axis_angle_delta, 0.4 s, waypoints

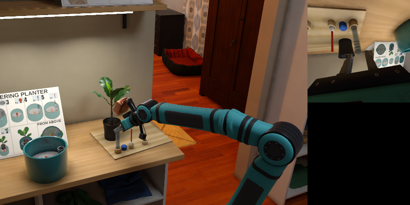R 607 20 995, 74 3 -67, -3 100 0, 36. Camera -365 990 1779, 57 -71 -42, -77 -64 4

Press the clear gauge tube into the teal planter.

position: 1.5 0.1 -3.0; rotation: -0.03 0.88 -0.47 0.2; gripper: 2.2
